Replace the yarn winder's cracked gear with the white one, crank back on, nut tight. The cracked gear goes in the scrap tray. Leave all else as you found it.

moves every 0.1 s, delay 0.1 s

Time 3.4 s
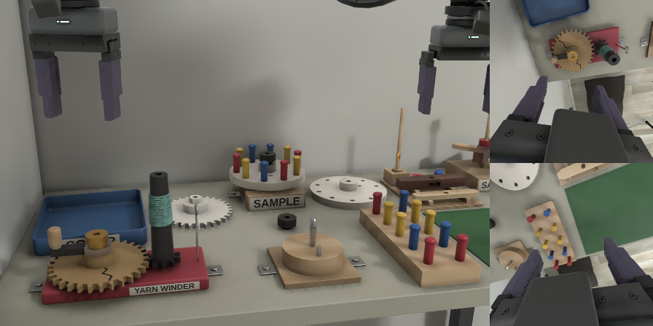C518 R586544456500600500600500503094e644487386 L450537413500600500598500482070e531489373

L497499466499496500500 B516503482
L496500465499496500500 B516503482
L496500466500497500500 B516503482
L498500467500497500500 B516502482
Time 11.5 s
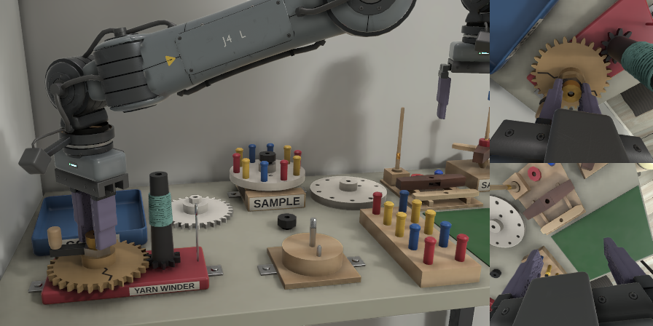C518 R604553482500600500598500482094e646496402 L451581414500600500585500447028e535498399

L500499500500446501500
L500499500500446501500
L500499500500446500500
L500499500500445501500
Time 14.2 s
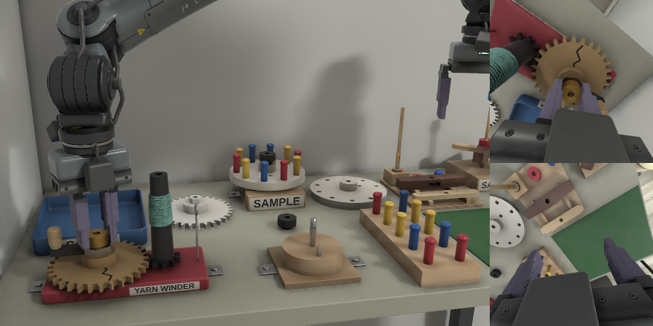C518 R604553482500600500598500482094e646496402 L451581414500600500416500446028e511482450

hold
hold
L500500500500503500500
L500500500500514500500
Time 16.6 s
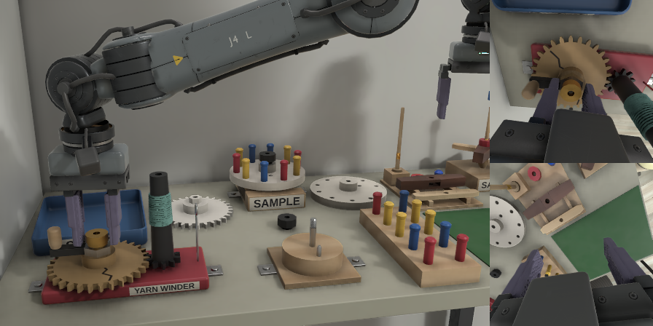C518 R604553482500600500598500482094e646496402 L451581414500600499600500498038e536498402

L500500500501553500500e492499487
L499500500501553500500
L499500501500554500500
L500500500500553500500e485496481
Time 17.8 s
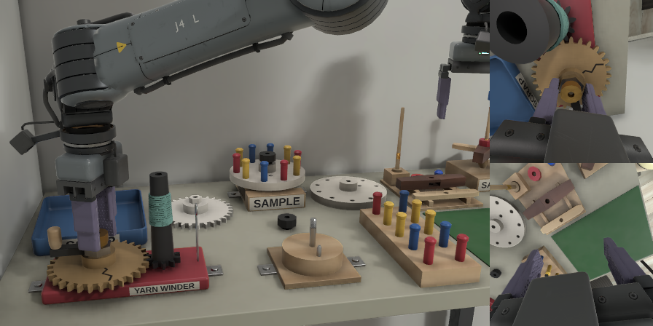C518 R604553482500600500598500482094e646496402 L451581414500600500479500402038e524495383

hold
hold
hold
hold
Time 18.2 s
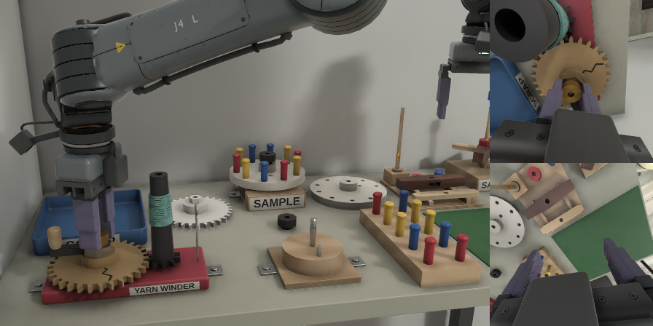C518 R604553482500600500598500482094e646496402 L451581414500600500478500402028e524495383

L500500500500497500500
L500500500500486500500
L500499500500472500500
L500499500500459500500
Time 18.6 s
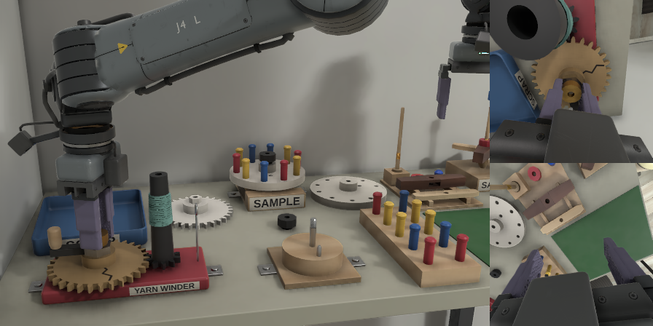C518 R604553482500600500598500482094e646496402 L451581414500600500488500401028e525495384

L500499500500450500500e518505524
L500499500500447500500
L500499500501446500500
L500499500500446500500
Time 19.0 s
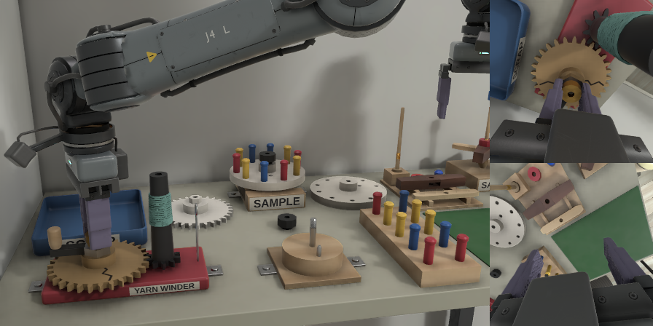C518 R604553482500600500598500482094e646496402 L451581414500600500564500423028e533498395

L500499500500446500500
L500499500500446500500
L500499499500445501500
L500499499500446501500
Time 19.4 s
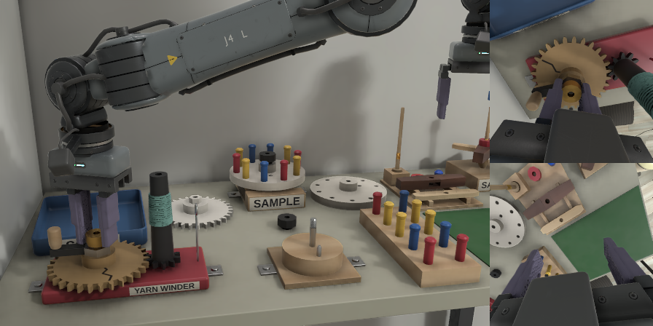C518 R604553482500600500598500482094e646496402 L451581414500600500599500485028e536498401

L500499499500446501500
L500499499500445501500e501500521
L500499500500446501500
L500499500500446501500
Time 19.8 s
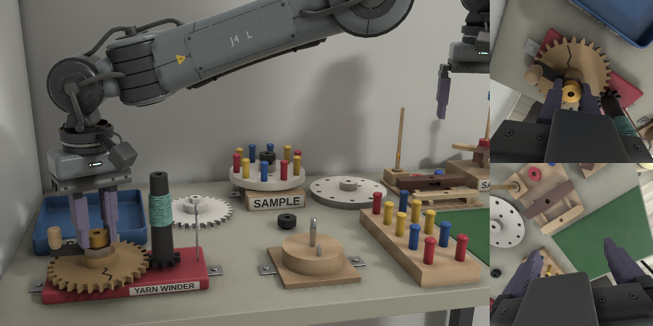C518 R604553482500600500598500482094e646496402 L451581414500600500577500564028e536498409

L500499500500446501500
L500499500500446501500
L500499500500446501500
L500499500500445500500
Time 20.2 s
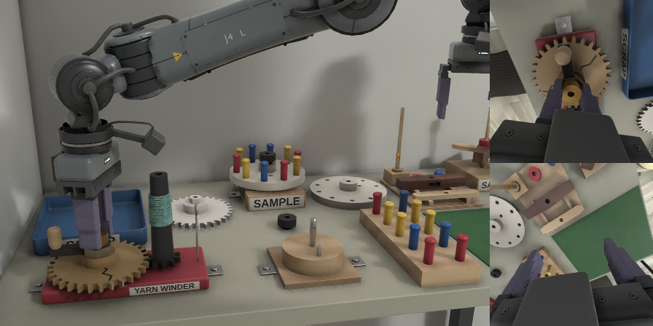C518 R604553482500600500598500482094e646496402 L451581414500600500505500600028e534497418

L500499500500445500500
L500499500500446500500e483490533
L500499500500446500500
L500499500500446500500
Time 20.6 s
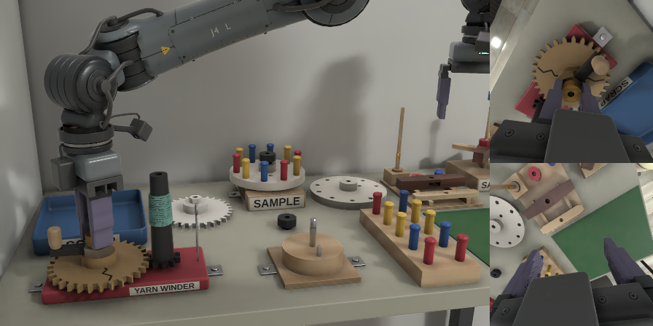C518 R604553482500600500598500482094e646496402 L451581414500600500430500571028e527494430

L500499500500446500500
L500499500500446500500
L500499500500447500500
L500499500500455500500
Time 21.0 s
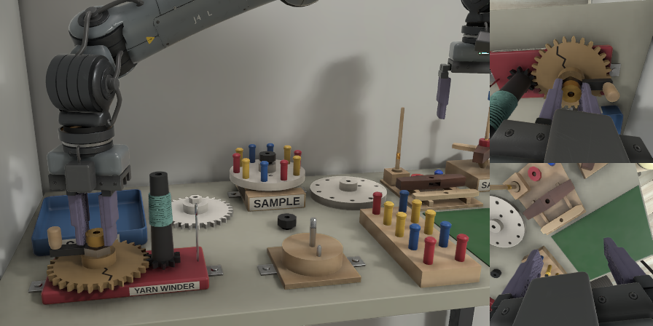C518 R604553482500600500598500482094e646496402 L451580414500600500400500496028e518488443

L500499500500466500500
L500499500500481500500
hold
hold
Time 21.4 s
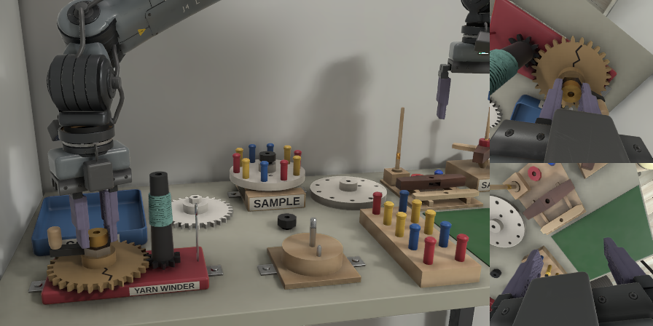C518 R604553482500600500598500482094e646496402 L451580414500600500416500446028e512482450

L500499500500500500510
hold
hold
hold
hold
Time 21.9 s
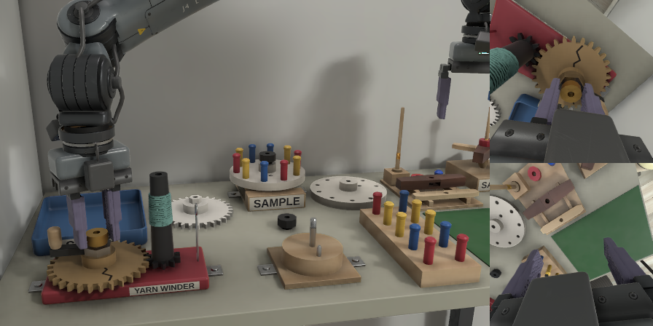C518 R604553482500600500598500482094e646496402 L451580414500600500416500445038e512482450

hold
L500500500500503500500
L500500500500514500500
L500500500500527500500
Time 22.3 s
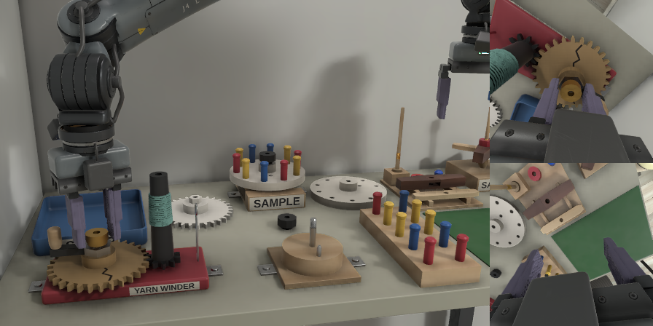C518 R604553482500600500598500482094e646496402 L451580414500600500414500450038e512482450

L501501499500540500500
L500501500500550500500
L500500500500553500500
L500500500500554500500
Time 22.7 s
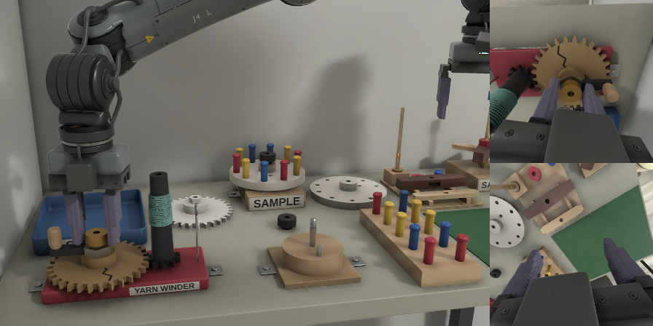C518 R604553482500600500598500482094e646496402 L451580414500600500401500513038e519488442

L500500500500554500500
L500500500500553500500
L500500500500553500500
L500500500501553500500
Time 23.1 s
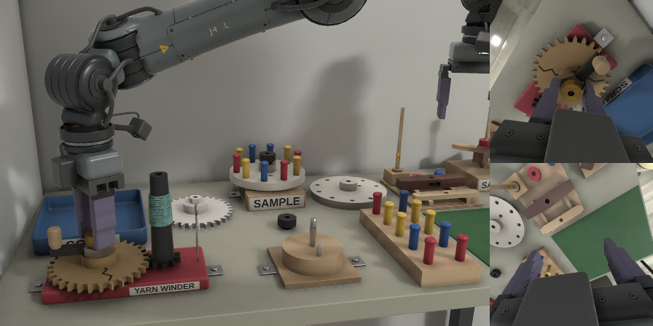C518 R604553482500600500598500482094e646496402 L451580414500600499443501582038e528495429

L500500500501553500500
L499500500500553501500
L500500500500553501500
L500500500501553500500
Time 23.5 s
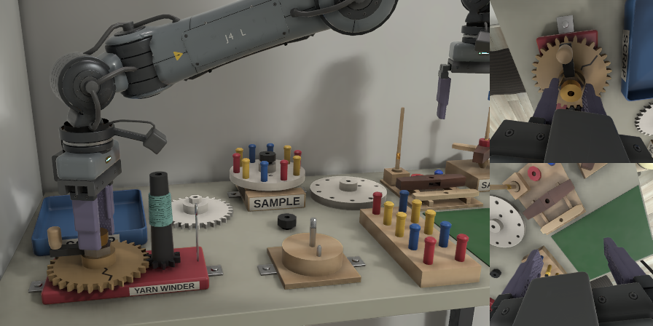C518 R604553482500600500598500482094e646496402 L451580414500600499523501597038e534497417

L499500499501553500500
L499500500500553500500
L500500501500553500500
L500500500501553500500
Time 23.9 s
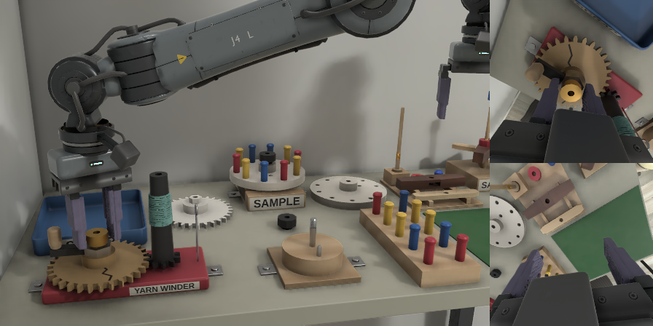C518 R604553482500600500598500482094e646496402 L451580414500600499587500549038e537498408

L500500500501554500500
L500500500500553500500e497500487
L500500500500553500500
L500500501501553500500
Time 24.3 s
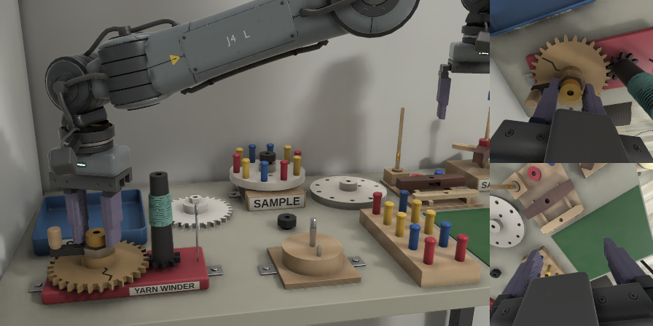C518 R604553482500600500598500482094e646496402 L451580414500600499595500468038e536498401

L499500499500553500500
L499500500500553500500
L500500501501553500500
L500500500501552499500e485495482
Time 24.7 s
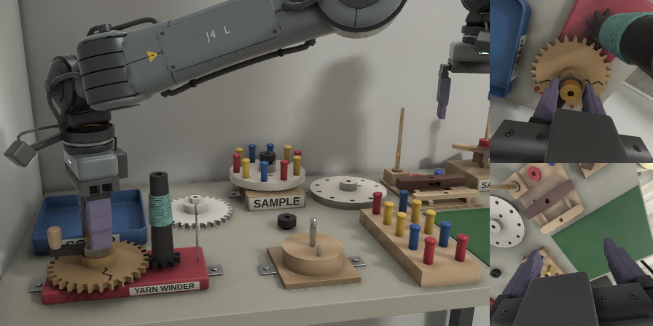C518 R604553482500600500598500482094e646496402 L451580414500600499540500408038e531497392

L500499500500544500500
L500500501500533500500
L500500500500518499500
hold
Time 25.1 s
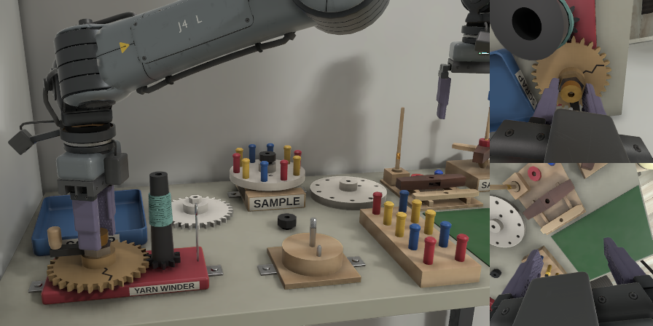C518 R604553482500600500598500482094e646496402 L451580414500600499480499402038e525495384

L500500501501500500500
L501501500500500500462
L500500499500500500500
hold
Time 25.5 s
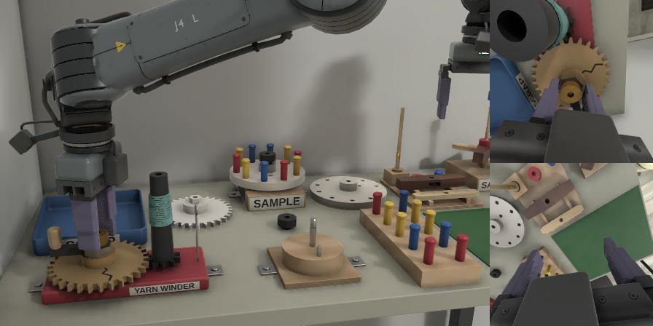C518 R604553482500600500598500482094e646496402 L451580414500600500479500402038e524495383

hold
hold
hold
L500500500500497500500
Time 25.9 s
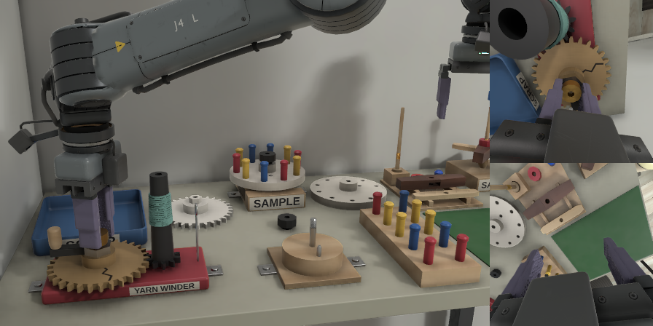C518 R604553482500600500598500482094e646496402 L451580414500600500479500402028e524495383

L500500500500486500500
L500499500500472500500e513505514
L500499500500459500500
L500498500500450500500
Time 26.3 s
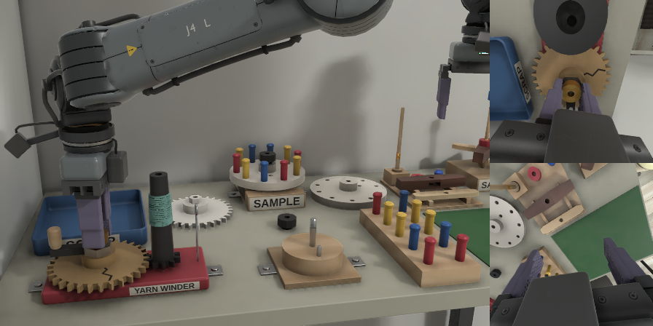C518 R604553482500600500598500482094e646496402 L451580414500600500509500400028e527496387

L500498500500447500500
L500497500500446500500e516504522
L500497499500446500500
L500497499500446500500
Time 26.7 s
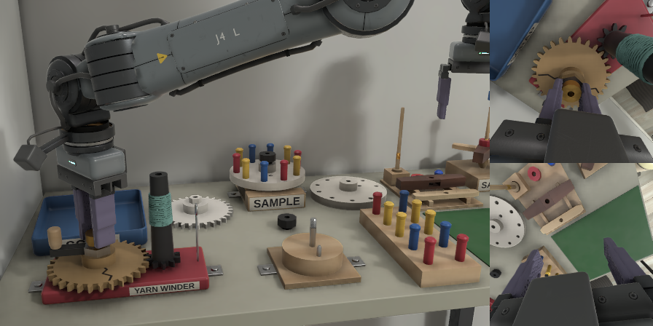C518 R604553482500600500598500482094e646496402 L451580414500600500579500438028e533498396

L500497499500446500500
L500497499500445500500
L500497499500445500500
L500497499500446500500
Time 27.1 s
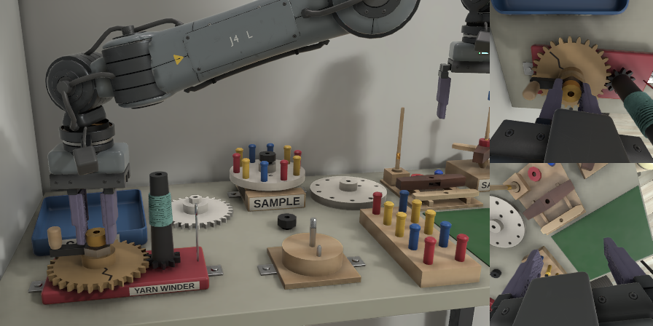C518 R604553482500600500598500482094e646496402 L451580414500600500599500517028e537498403

L500497499500446500500e500499520
L500497499500446500500
L501497499500445500500
L501497499500445500500
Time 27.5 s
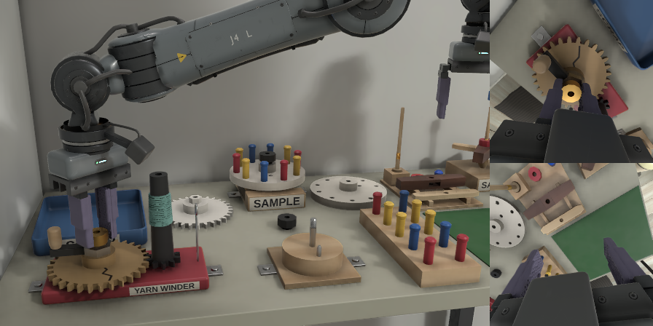C518 R604553482500600500598500482094e646496402 L451580414500600500554500584028e536498411

L501497499500446500500
L501497500500446500500
L501497500500445500500
L501497500500445500500e486493530
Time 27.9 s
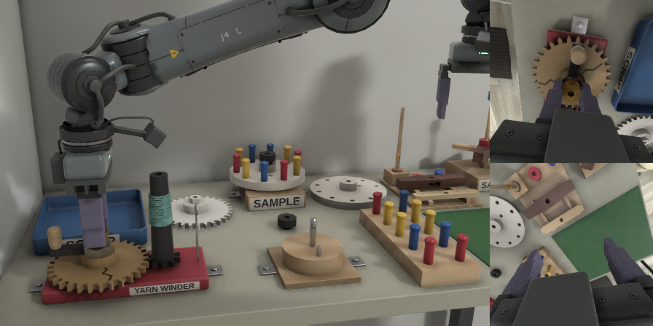C518 R604553482500600500598500482094e646496402 L451580414500600500464500593028e531496423

L500497500500446501500
L500497500500446501500
L500497500500446500500
L500497500500445500500
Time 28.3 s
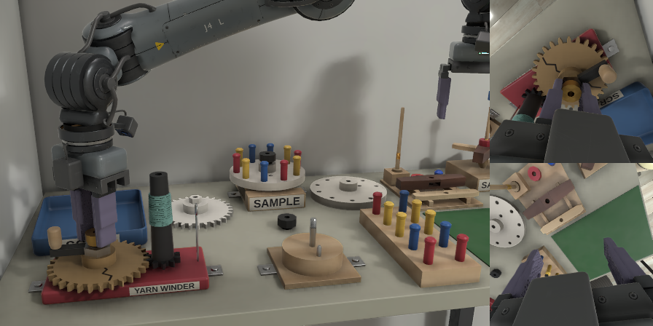C518 R604553482500600500598500482094e646496402 L451580414500600500411500546028e526493433

L500497500500445501500
L500497500500447500500
L500497500500455500500
L500497500500466501500
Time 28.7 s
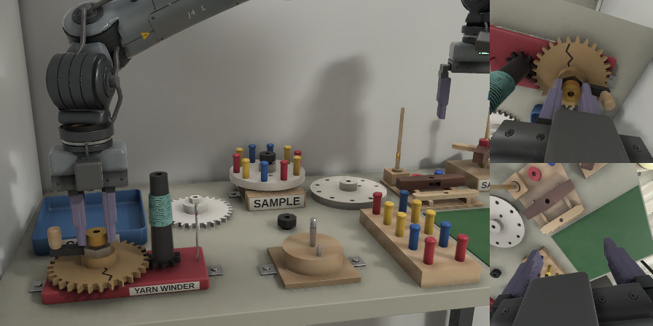C518 R604553482500600500598500482094e646496402 L451580414500600500405500468028e516486445

L500497500500481500500
L500497500500493500500
hold
hold
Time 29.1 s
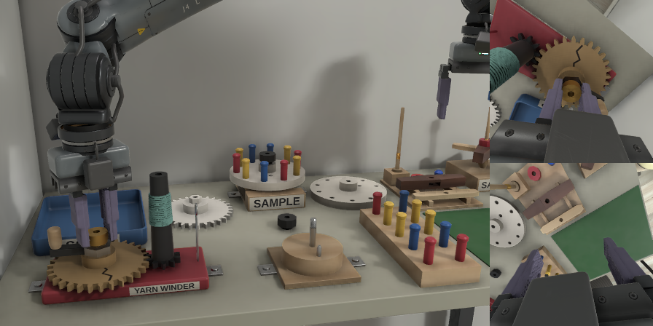C518 R604553482500600500598500482094e646496402 L451580414500600500416500446028e513483449

L500497500500500500510
hold
hold
hold
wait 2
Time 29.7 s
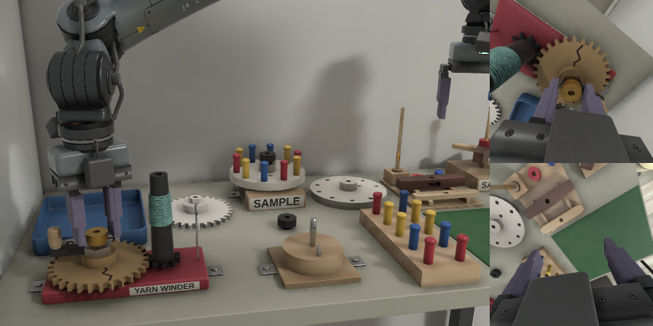C518 R604553482500600500598500482094e646496402 L451579414500600500416500445038e513483449

L500500499500508500500
L500500500500521500500
L500500500500535500500
L500501500500546500500
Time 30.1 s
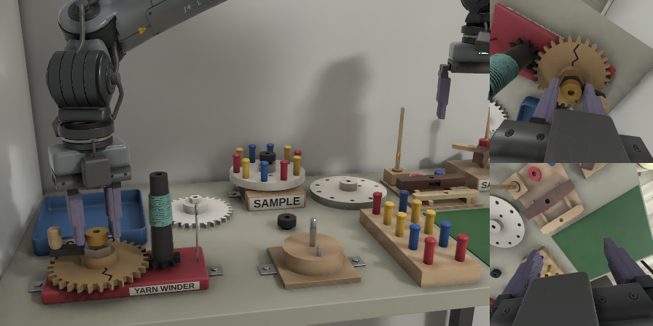C518 R604553482500600500598500482094e646496402 L451579414500600500409500459038e515484448

L500501500500552500500
L500500500500553500500
L500500500501553500500
L500500500501554500500
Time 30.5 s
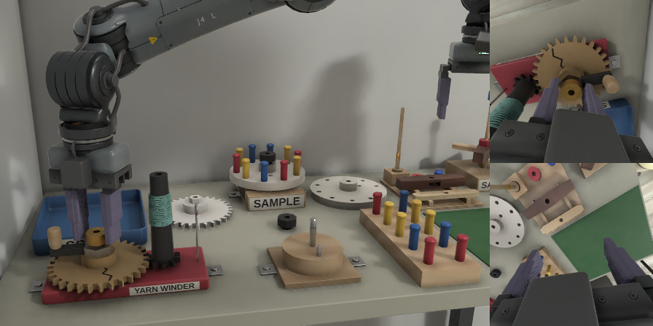C518 R604553482500600500598500482094e646496402 L451579414500600499406500533038e523491437

L500501499500554500500
L500501500500553500500
L500500500501553500500
L500500500501553500500
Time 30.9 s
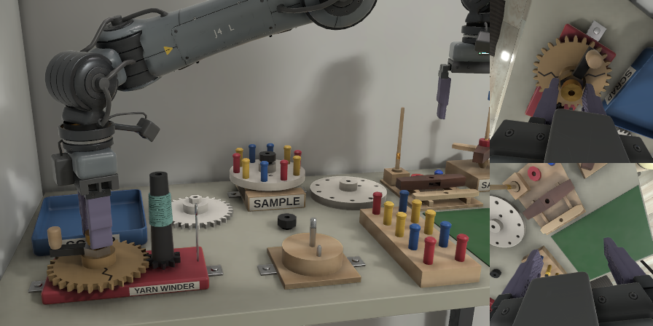C518 R604553482500600500598500482094e646496402 L451580414500600499462501592038e531496424

L500500500500553501500
L499500500500553501500
L499500500501553500500
L500500500501553500500
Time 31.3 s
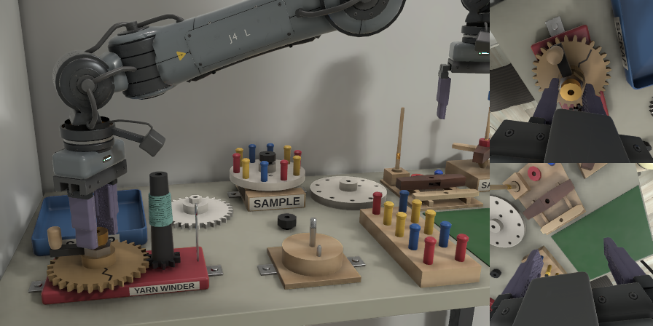C518 R604553482500600500598500482094e646496402 L451580414500600499543501590038e536498413

L500500500500553500500
L500500500500553500500
L499500500500553500500
L500500501501553500500
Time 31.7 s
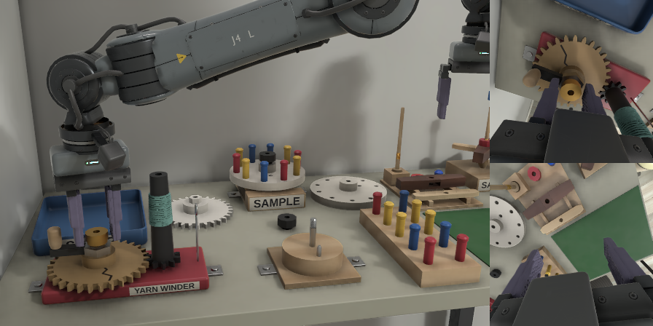C518 R604553482500600500598500482094e646496402 L451580414500600499596500529038e537498405

L500500501501553500500e496499489
L500500500500553500500
L500501500500553500500
L499501499500553500500
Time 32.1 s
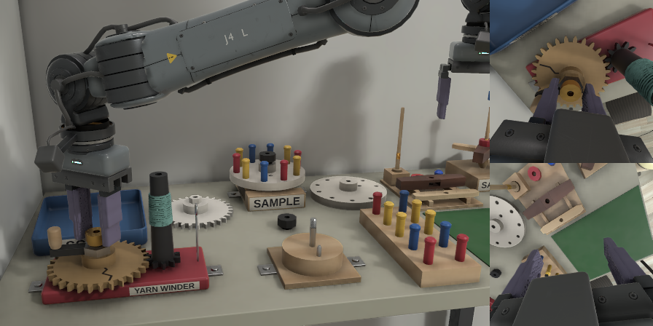C518 R604553482500600500598500482094e646496402 L451580414500600499586500449038e535498398

L499500500501553500500e487498483
L500500501501553499500
L501500501500549499500
L500499499500540500500e486494483
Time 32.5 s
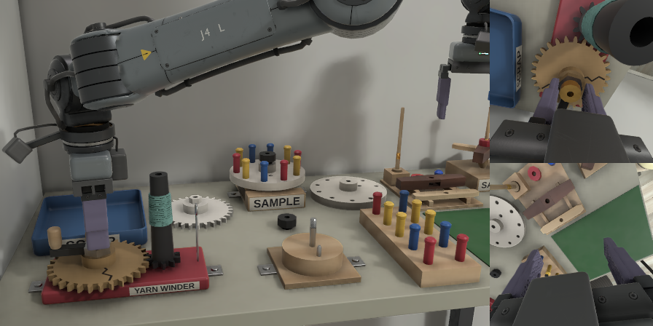C518 R604553482500600500598500482094e646496402 L451580414500600500520500402038e529497389

L500500500501526500500
L500501501501510500500
L500500500500502500500
hold
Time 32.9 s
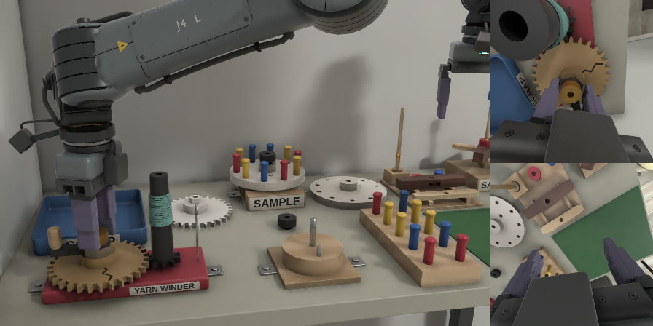C518 R604553482500600500598500482094e646496402 L451580414500600500479500402038e524495384

L500500500500499500462
hold
hold
hold
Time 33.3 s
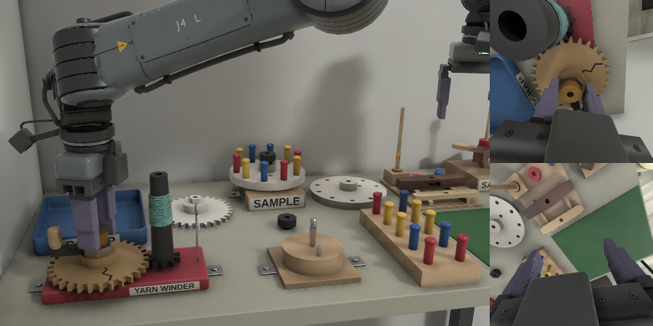C518 R604553482500600500598500482094e646496402 L451580414500600500479500402036e524495384

hold
hold
L499499500500493500500
L499499500500481500500
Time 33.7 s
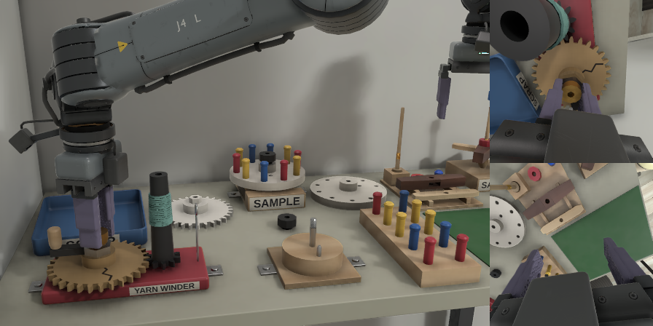C518 R604553482500600500598500482094e646496402 L451580414500600500479500402028e524495384

L499498500500468500500
L499498500500458500500e517506521
L499497500500453500500
L499497500500451500500
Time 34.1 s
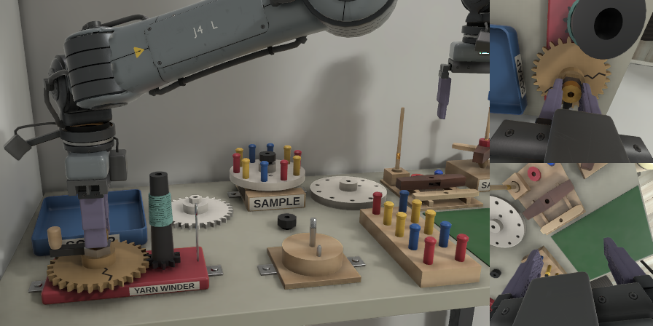C518 R604553482500600500598500482094e646496402 L451580414500600500533500406028e531497392

L499497499500450500500
L499496499500450500500
L500496499500451500500
L500496499500451500500
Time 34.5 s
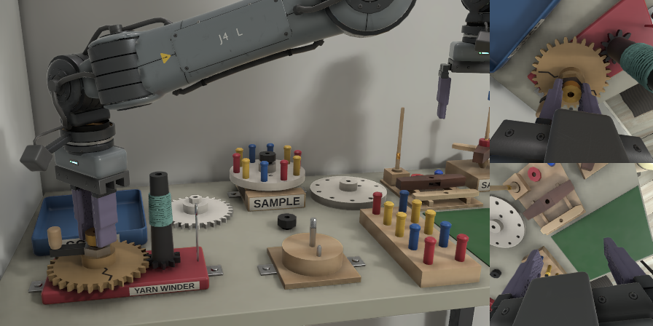C518 R604553482500600500598500482094e646496402 L451580414500600500585500447028e534498397

L500496499500450500500
L500496499500450500500
L500496499500451500500
L500496499500451500500
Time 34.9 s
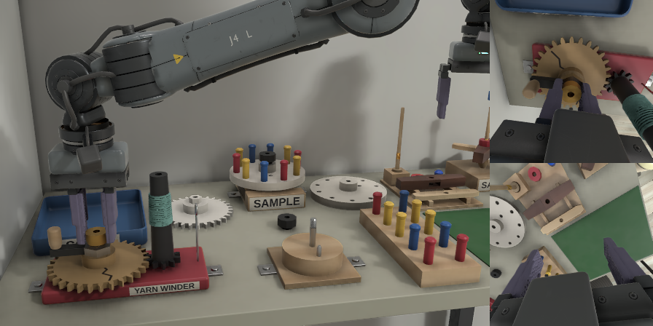C518 R604553482500600500598500482094e646496402 L451580414500600500598500520028e537498404

L501496499500451500500e500499519
L501497499500450500500e499499520
L501500499500455500500
L501500499500464500500
